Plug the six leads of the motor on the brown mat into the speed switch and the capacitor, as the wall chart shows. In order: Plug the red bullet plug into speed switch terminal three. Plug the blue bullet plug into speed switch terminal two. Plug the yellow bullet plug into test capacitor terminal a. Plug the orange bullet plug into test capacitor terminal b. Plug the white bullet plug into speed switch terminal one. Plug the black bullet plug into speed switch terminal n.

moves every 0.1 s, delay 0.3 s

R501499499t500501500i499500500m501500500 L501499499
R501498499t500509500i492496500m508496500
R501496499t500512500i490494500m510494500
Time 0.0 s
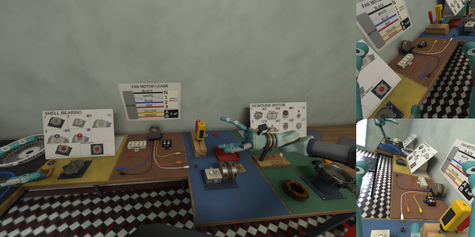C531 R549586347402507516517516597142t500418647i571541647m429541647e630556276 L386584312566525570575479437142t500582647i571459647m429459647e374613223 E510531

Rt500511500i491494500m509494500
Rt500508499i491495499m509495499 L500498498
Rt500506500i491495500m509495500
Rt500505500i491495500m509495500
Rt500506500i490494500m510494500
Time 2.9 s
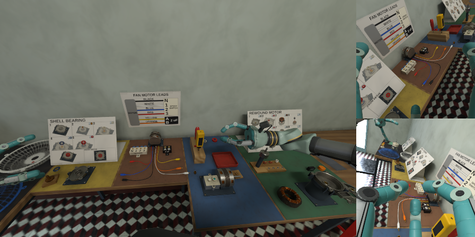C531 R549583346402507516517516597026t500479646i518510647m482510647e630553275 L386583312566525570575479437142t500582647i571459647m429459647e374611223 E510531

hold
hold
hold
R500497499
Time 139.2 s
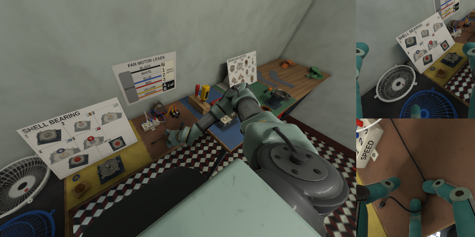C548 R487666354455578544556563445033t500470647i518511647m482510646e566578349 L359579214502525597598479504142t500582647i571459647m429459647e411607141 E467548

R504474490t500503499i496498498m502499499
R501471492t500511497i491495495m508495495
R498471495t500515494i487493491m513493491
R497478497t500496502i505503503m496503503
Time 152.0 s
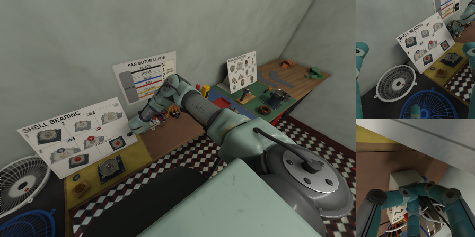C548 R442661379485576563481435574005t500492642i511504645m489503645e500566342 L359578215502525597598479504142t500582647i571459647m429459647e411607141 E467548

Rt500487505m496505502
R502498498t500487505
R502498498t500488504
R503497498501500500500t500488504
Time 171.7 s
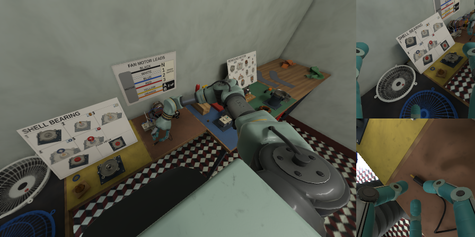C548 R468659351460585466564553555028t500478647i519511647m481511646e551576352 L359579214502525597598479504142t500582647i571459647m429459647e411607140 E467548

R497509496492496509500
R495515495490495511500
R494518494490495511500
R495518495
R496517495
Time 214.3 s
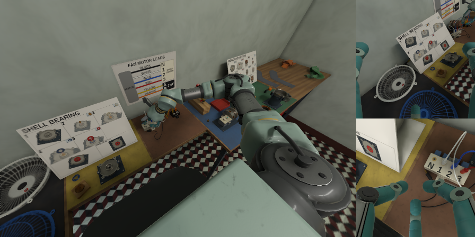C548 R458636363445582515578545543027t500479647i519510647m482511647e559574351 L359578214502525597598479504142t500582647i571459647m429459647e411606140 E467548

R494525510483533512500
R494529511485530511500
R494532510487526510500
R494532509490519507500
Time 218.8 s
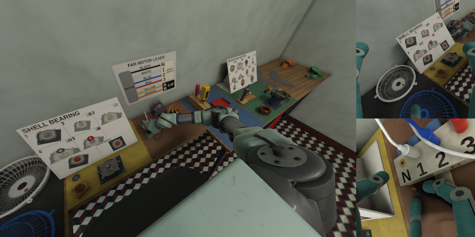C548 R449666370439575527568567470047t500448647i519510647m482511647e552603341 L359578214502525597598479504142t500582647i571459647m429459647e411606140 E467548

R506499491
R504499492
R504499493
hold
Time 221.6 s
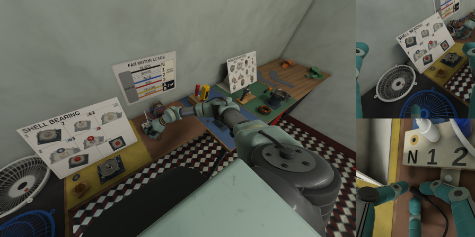C547 R452668366433574497574567504020t500479646i515507644m485507644e551593346 L359578214502525597598479504142t500582647i571459647m429459647e411606141 E467548

Ri513512505m487511505
Ri514513505m486511505
Ri514513506m486512506
Ri515513506m485512506
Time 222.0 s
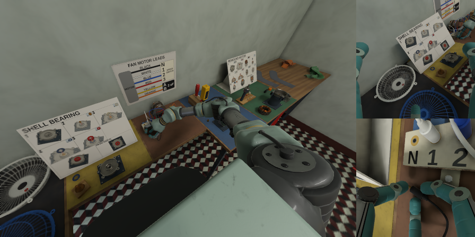C547 R452668366433574497574567504022t500479646i516508645m485508645e551593347 L359578215502525597598479504142t500582647i571459647m429459647e411606141 E467548

R503502498i515513506
R503498498m485512505
R503497499499497499500i515513505
R503498499499494499500m488511504
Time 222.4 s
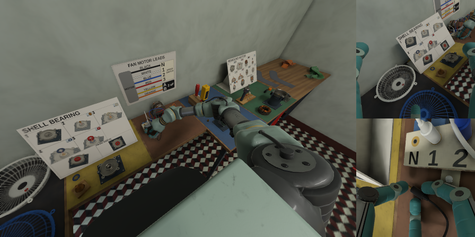C547 R452667367433574497574567504024t500479646i517510646m483509646e551593347 L359578215502525597598479504142t500582647i571459647m429459647e411606141 E467548

R503500499499489500500
R502501499500486500500i508508502m494507502
R502502499500486500500i506506502m497506501
R501503499500488500500i505504501m499505500
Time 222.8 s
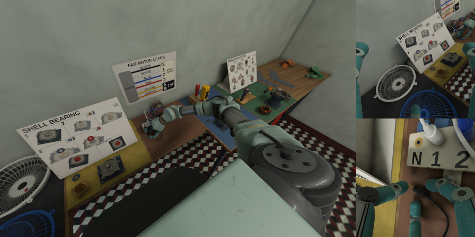C548 R452666366433574494574567506036t500479646i523515649m475514649e551592347 L359578214502525597598479504142t500582647i571459647m429459647e411606141 E467548

R501504498i504503501m501504499
R501506498i502502501m503503499
R501510498i501501501m504502499
R501514498i500500501m505501499
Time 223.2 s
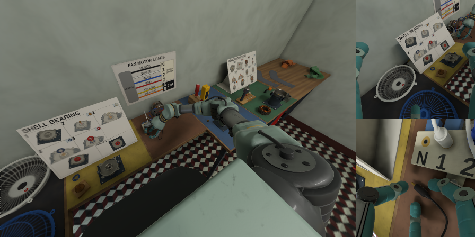C548 R452665366435574485572567517038t500479646i524516649m473515649e548593346 L359578214502525597598479504142t500582647i571459647m429459647e411606141 E467548

R500514498i499501500m507501499
Ri498502500m508502499
R499511497i497504501m509504500
hold
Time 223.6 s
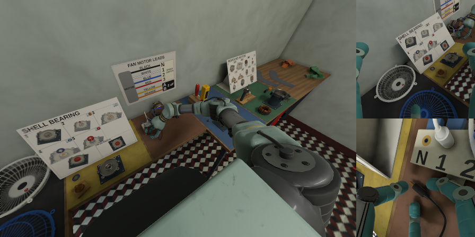C547 R452667366435574484572567518034t500479646i524511648m474511648e547594346 L359578215502525597598479504142t500582647i571459647m429459647e410606141 E467548

Ri497506502m507506500
Ri498507502m506508500
R500507496499496499500i498508502
R499507496499491499500i498509502m505510501
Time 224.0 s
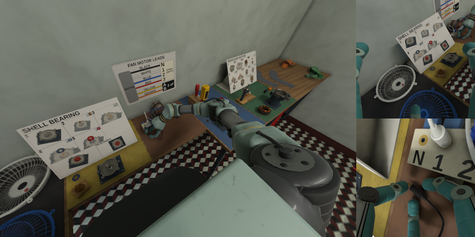C547 R452668367434574484572567518027t500479646i521507646m480507646e547595346 L359578215502525597598479504142t500582647i571459647m429459647e410606141 E467548

R499506497499488499500m505510501
R499506496499490499500i498510502m504511501
Ri498511502m503511501
hold
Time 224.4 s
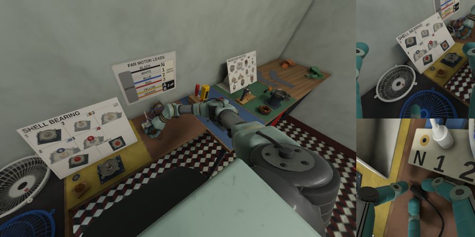C547 R452667367435574481571567521025t500479646i520507646m483508646e545595346 L359578215502525597598479504142t500582647i571459647m429459647e410606141 E467548

Ri498510502m502511501
Ri498510502
Rt500498500i495499501m504500501
Ri487493495m514492494
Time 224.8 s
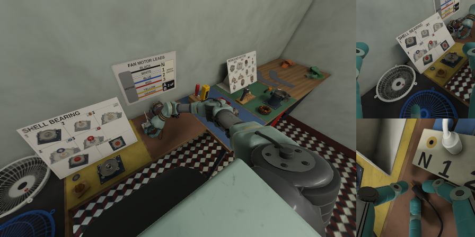C547 R451667366437574477569567526025t500479646i519510646m483510646e543595346 L359578215502525597598479504142t500582647i571459647m429459647e410606141 E467548

hold
Ri491498497m509496495
R501502498500500500500i495502500m504502499
R501501498i495502500m504503500
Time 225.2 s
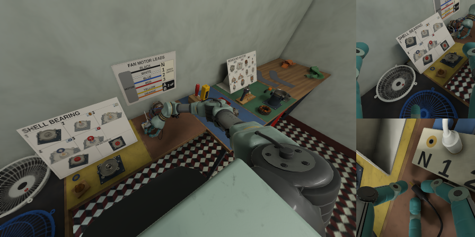C548 R452668366437574476570567526016t500477646i513504645m489505644e543596345 L359578214502525597598479504142t500582647i571459647m429459647e410606141 E467548

Ri495501500m504502500
hold
hold
hold
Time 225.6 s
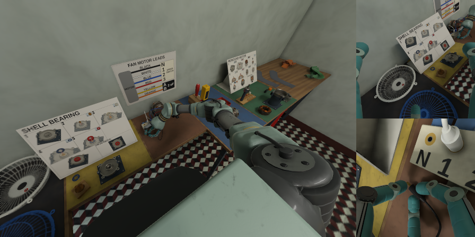C548 R452669366437574477569567526015t500477646i512503645m489503644e543596345 L359578214502525597598479504142t500582647i571459647m429459647e411606141 E467548

Rt500506500i501505501m497505502
Rt500512500
Rt500508500i499504501m499504502
Rt500504497i490498497m508498498
Rt500510493i480492490m518492491
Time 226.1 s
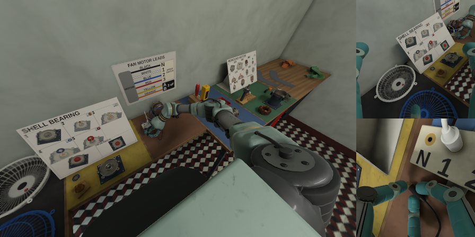C548 R452668366437574477569567526014t500480646i512503645m489503644e543596345 L359578214502525597598479504142t500582647i571459647m429459647e411606141 E467548

Rt500517489i471487482m527487483
R501499498t500514492m526489483
R501493498
R501484498501499499500i474492483
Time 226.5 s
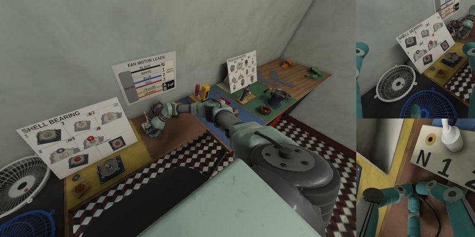C548 R452669366437574476570567526006t500489643i511501645m489501645e543596345 L359578214502525597598479504142t500582647i571459647m429459647e411606141 E467548

R500472499502498499500i473492482m525492483
R500462499506495497500t500510494
R500459499512490494500
R499461499518486490500
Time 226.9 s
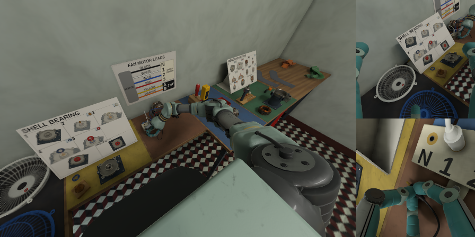C548 R452666365438575476570567526002t500492642i510498645m491499644e545593346 L359578214502525597598479504142t500582647i571459647m429459647e411606140 E467548

R497468500524481487500e482453514
R495476500527479485500e476454511
R494482500529477485500e468457509
R494486500529477484500e467462505
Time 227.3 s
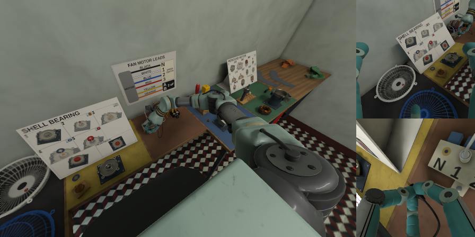C548 R451655365445581481570557542002t500492642i509498645m491499645e544581351 L359578214502525597598479504142t500582647i571459647m429459647e411606140 E467548

R494489501529477484500e464464502
R494491501529477484500e464468499
R494493502529477484500
R494494502530477484500
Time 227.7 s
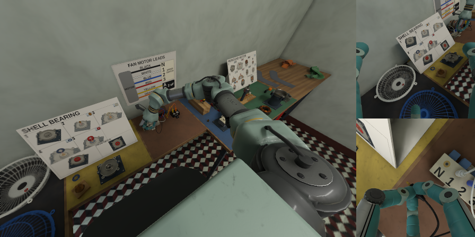C548 R450649366463593497563528573002t500492642i509498645m491499645e535568353 L359578214502525597598479504142t500582647i571459647m429459647e411606140 E467548

R493495503530477484500
R493497503530477485500
R493498505529477485500
R493499507529477485500
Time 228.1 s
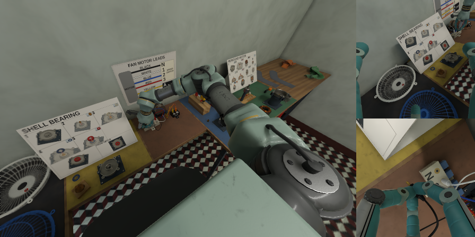C548 R448648367477595520543491590002t500492642i509498645m491499645e523559352 L359578214502525597598479504142t500582647i571459647m429459647e411607140 E467548

R493501510529477484500
R492503514529478485500
R492507518526480486500
R493512520522483489500
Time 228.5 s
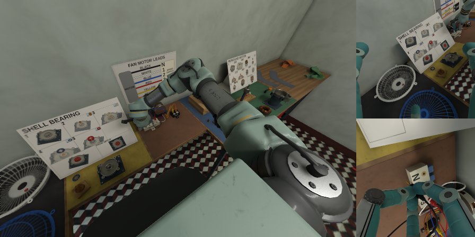C548 R446648370484588545516457589002t500492642i509498645m491499645e511554348 L359578214502525597598479504142t500582647i571459647m429459647e411607140 E467548

R495519518516488492500
R498521513510492495500
R499515508
R501508503502498499500
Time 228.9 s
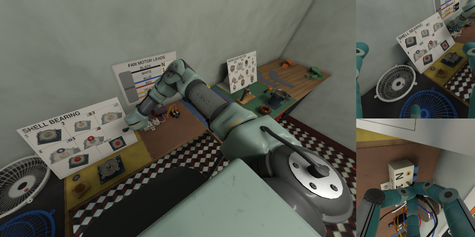C548 R443650376484574565489433574002t500492642i509498645m491499645e501557343 L359578214502525597598479504142t500582647i571459647m429459647e412607141 E467548

hold
hold
hold
R501500498503501502500
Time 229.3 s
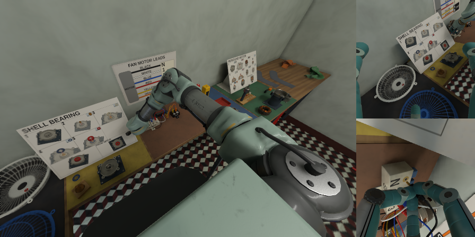C548 R442655379483571569483429569002t500492642i509498645m491499645e499561342 L359578214502525597598479504142t500582647i571459647m429459647e411607140 E467548

R501502498505503504500
R501503498505503504500
R501502500
R502501502
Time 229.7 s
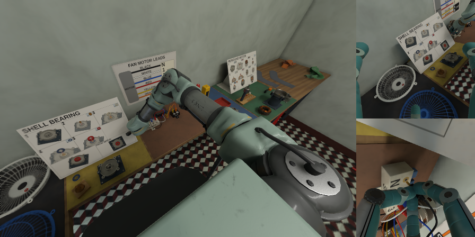C548 R442656379483569570485428567002t500492642i509498645m491499645e499562342 L359578214502525597598479504142t500582647i571459647m429459647e411607140 E467548

R502502502
R502503501
R502503500
hold
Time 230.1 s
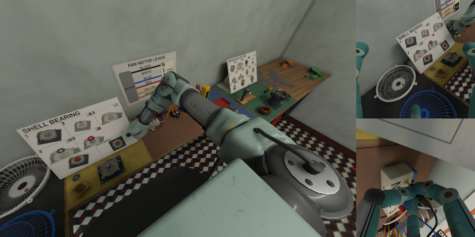C548 R442656379483567573488425566002t500492642i509498645m491499645e498564341 L359578214502525597598479504142t500582647i571459647m429459647e412607141 E467548

hold
hold
Rt500492505
Ri483494490m516494491
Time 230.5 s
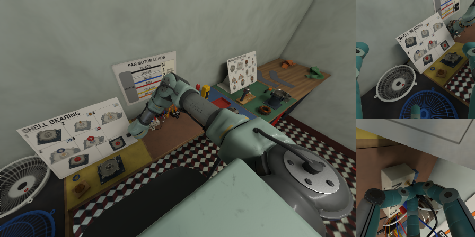C548 R442657379483566573488425565002t500492642i509499645m491500645e498564341 L359578214502525597598479504142t500582647i571459647m429459647e411607141 E467548

hold
Ri483496491m516496491
Ri483497491
hold
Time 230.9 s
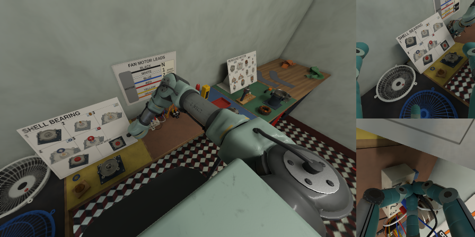C548 R442657379483566573488425565007t500485646i510497645m491498644e498564341 L359578214502525597598479504142t500582647i571459647m429459647e411607141 E467548

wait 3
R501501499
hold
R501502499
hold
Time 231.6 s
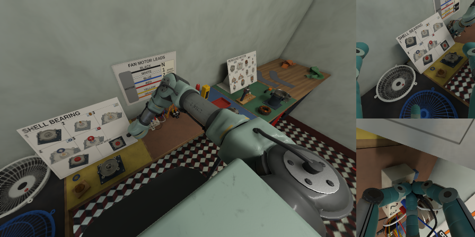C548 R442657379483566573488425565007t500485646i510497645m491498644e498564341 L359578214502525597598479504142t500582647i571459647m429459647e411607141 E467548

hold
hold
R502502499
hold
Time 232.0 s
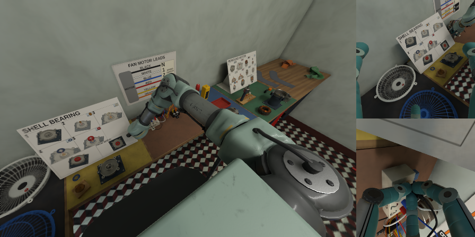C548 R442658379483566573488425565007t500485646i510497645m491498644e498565341 L359578214502525597598479504142t500582647i571459647m429459647e411607141 E467548

R502501498
hold
R502501499
hold
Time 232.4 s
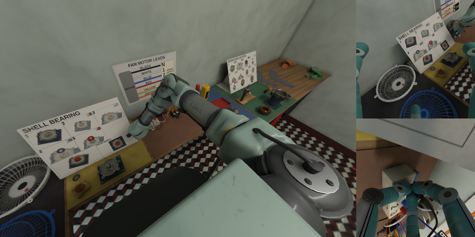C548 R442658379483566573488425565007t500485646i510497645m491498645e498565341 L359578214502525597598479504142t500582647i571459647m429459647e411607141 E467548

hold
Ri499500500m501500500
Ri499500500m501500500
Rm501500500
hold
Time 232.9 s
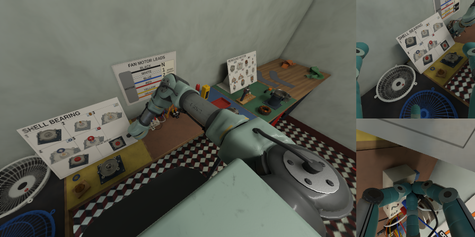C548 R442658379483566573488425565007t500485646i510497645m491499645e498565341 L359578214502525597598479504142t500582647i571459647m429459647e411607141 E467548

Ri500500499
Rm500500499
Ri501500500
hold
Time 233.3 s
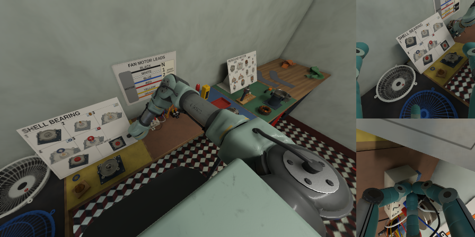C548 R442658379483567573488426566007t500485646i509497645m491499645e498565341 L359578214502525597598479504142t500582647i571459647m429459647e411607140 E467548

Ri500501501m501501500
Ri499502501m501502501
Ri498504501m501503502
Ri498504501m501503502
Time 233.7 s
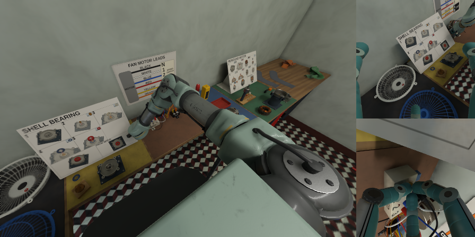C548 R442658379483567573488425566007t500485646i510497645m491499644e498565341 L359578214502525597598479504142t500582647i571459647m429459647e411607141 E467548

Ri498504500m501503501
Ri499503500
Ri499502500
hold
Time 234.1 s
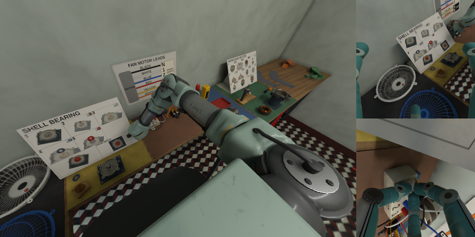C548 R442658379483567573488425566005t500485647i508502646m492502646e498565341 L359578214502525597598479504142t500582647i571459647m429459647e411607141 E467548

hold
Rm501501500
hold
hold
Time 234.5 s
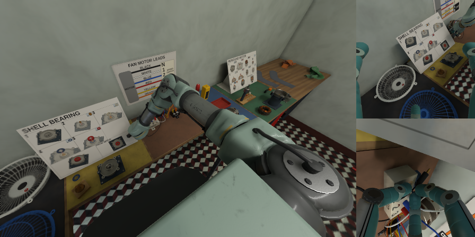C548 R442658379483567573488425566006t500485647i508504646m492503646e498565341 L359578214502525597598479504142t500582647i571459647m429459647e411607141 E467548

hold
hold
hold
hold
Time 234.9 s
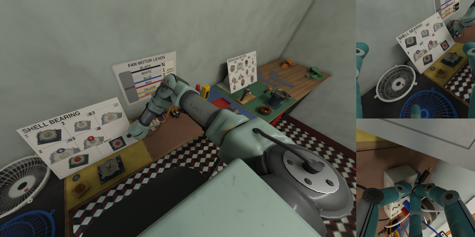C548 R442658379483567573488425566006t500485647i508504646m493504646e498565341 L359578214502525597598479504142t500582647i571459647m429459647e411607141 E467548

R502494498t500498500i507505500m492504500
R502490496500500501500t500497500i508505500m492505500
R503485492499503504500
R505485488498508509500
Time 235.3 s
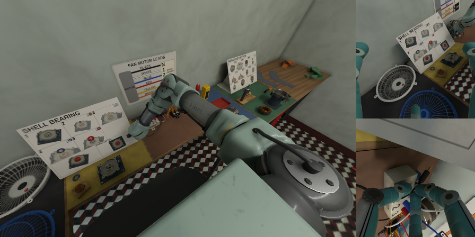C548 R442658379483567573488425566007t500484647i508505646m492505646e498565341 L359578214502525597598479504142t500582647i571459647m429459647e411607141 E467548

R506487482497514515500
R508490479495520521500e501493501
R508494477494525526500e496493498
R509498477493528530500e489490494
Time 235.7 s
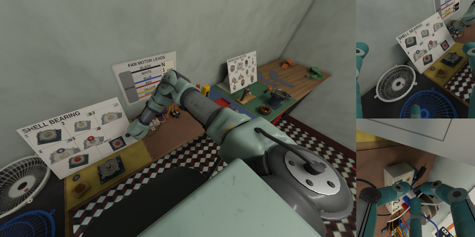C548 R443654375482567573498426567020t500482647i515509646m485509646e499562342 L359578214502525597598479504142t500582647i571459647m429459647e411607141 E467548

R508502477492530532500e486493492
R507504479492530532500e485494491
R507506482493529531500e487500492
R507507486494526528500e489502493
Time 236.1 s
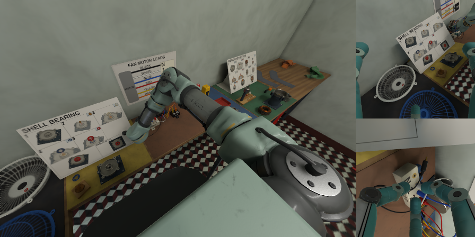C548 R445653368483567572539437567020t500482647i515509646m485509646e497559341 L359578214502525597598479504142t500582647i571459647m429459647e411607141 E467548

R505505491496518520500e494502496
R503501496497510511500e497501498
Re497500498
R501499499
